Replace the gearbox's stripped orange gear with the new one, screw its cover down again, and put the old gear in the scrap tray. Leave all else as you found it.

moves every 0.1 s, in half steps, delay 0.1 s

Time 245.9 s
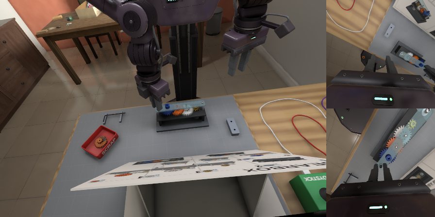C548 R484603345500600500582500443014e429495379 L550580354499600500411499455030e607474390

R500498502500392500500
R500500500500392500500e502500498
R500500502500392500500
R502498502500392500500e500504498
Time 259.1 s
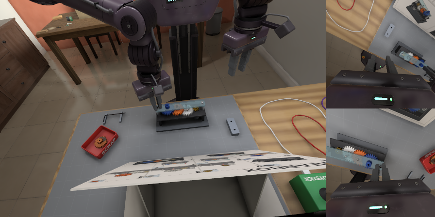C548 R484604345500600500402500478007e423509378 L550580354499600500411499455030e607474390

R500498502500564500500
hold
hold
hold
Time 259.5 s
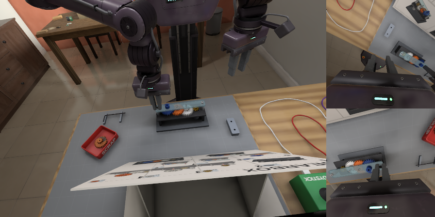C548 R484604345500600501400500506007e423511378 L550580354499600500411499455030e607474390

R500498502500500500514
R500498502500500500507
hold
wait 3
R499500504500476500500
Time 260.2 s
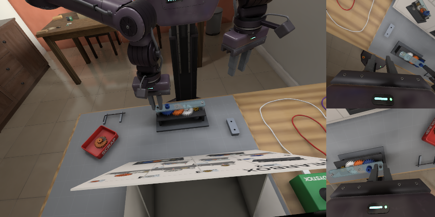C548 R484604345500600500400500506014e423511378 L550580354499600500411499455030e607474390

R499500504500432500500e509486498
R500498502498402500500
R500496502498392500500
R501498504500392500500e513476499
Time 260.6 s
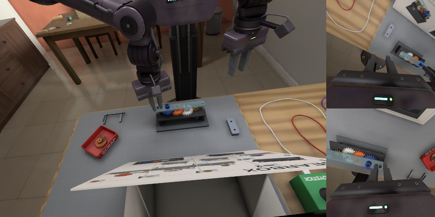C548 R484604345500600500417500445014e424507378 L550580354499600500411499455030e607474390

R500498502500392500500
R500498500500392500500
R502500502500392500500e515480497
R500498502500390500500
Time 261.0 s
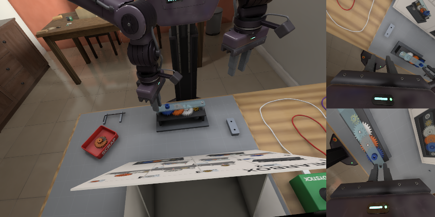C548 R484604345500600500483500401014e426502378 L550580354499600500411499455030e607474390

R500498502500392500500
R500498502500392500500e514476501
R500498502500392500500
R502498502500392500500
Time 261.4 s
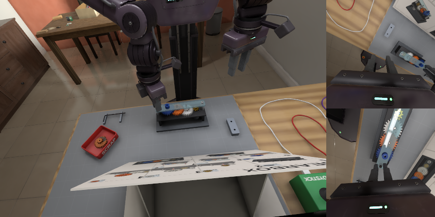C548 R484604345500600501561501421014e429497379 L550580354500600500411499455030e607474390

R502498502498392500500e504496499
R499500504500392500500
R500500502500392500500e502502498
R500498500500392498500
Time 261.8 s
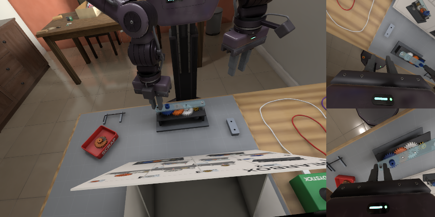C548 R484604345500600500600500491014e430496379 L550580354499600500411499455030e607474390

R500498502500392500500e498508498
R500498502500392500500
R499500504500392500500e500504498
R500498502500392500500
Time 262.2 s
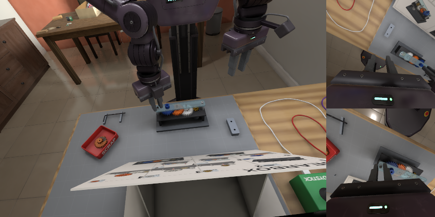C548 R484604345500600500575500567014e430496379 L550580354499600500411499455030e607474390

R500498502500390500500e498506498
R500498502500390498500
R500500502500392498500e502502498
R500498502500392500500e504498499
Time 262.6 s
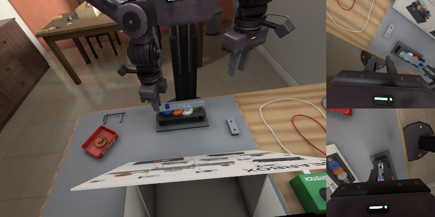C548 R484604345500600500501500600014e429495379 L550580354499600500411499455030e607474390

R500498502500392500500e500506498
R500498502500392500500
R500498502500392500500
R500498502500416500500
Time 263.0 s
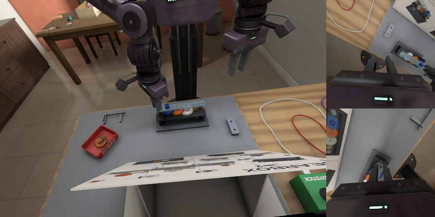C548 R484604345500600500428500569014e431494379 L550580354500600500411499455030e607474390

R502500502500460500500
hold
R500498502
hold
R500498502500500500486
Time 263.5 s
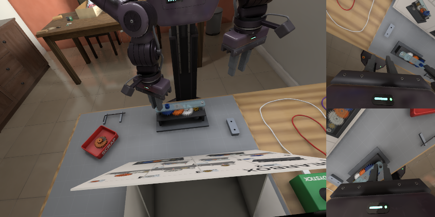C548 R484604345500600500417500555014e431493379 L550580354499600500411499455030e607474390

hold
hold
hold
hold
hold
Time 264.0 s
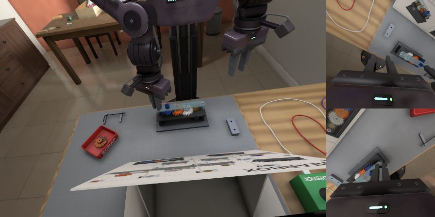C548 R484604345500600500417500555007e432493379 L550580354499600500411499455030e607474390

R500500502498524500500
R500500502498568500500
R500500502500598500500
R500500502500608500500
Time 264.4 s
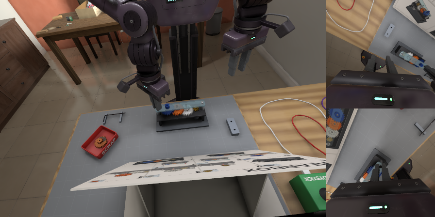C548 R484604345500600500448500585007e429496379 L550580354499600500411499455030e607474390

R500500502500608500500
R500500502500608500500
R500500502498608500500
R500500502498608500500
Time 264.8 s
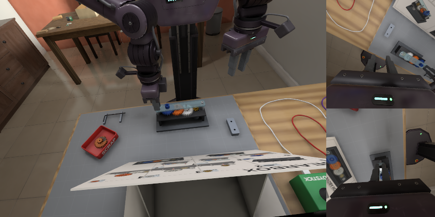C548 R484604345500600500527500596007e426502379 L550580354499600500411499455030e607474390

R500500502500608500500e495520497
R500500502500608500500
R500500502500610500500
R500500502500608500500e494518499
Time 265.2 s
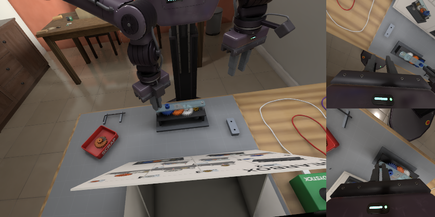C548 R484604345500600500589500545007e424507378 L550580354499600500411499455030e607474390

R500500502500608500500e502500498
R500500502500608500500
R500500502500608502500e505500497
R498500502500608502500e507494497
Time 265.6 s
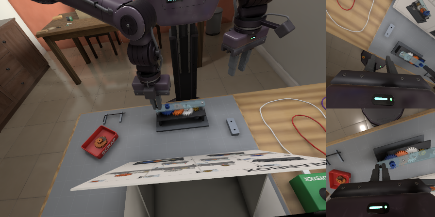C548 R484604345500600500594500465007e424507378 L550580354499600500411499455030e607474390

R498500502500608502500
R498500502500608500500e502502498
R498500502500608500500e507496497
R498500502500608502500
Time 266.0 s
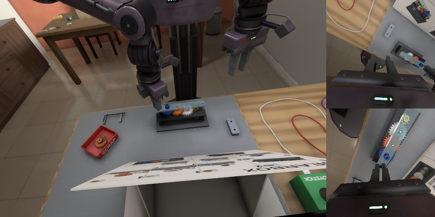C548 R484604345501600500539500408007e424507378 L550580354499600500411499455030e607474390

R498500502500608502500e505500497
R498500502500608500500
R498500502500610500500e502502498
R498498502500610500500e504494499
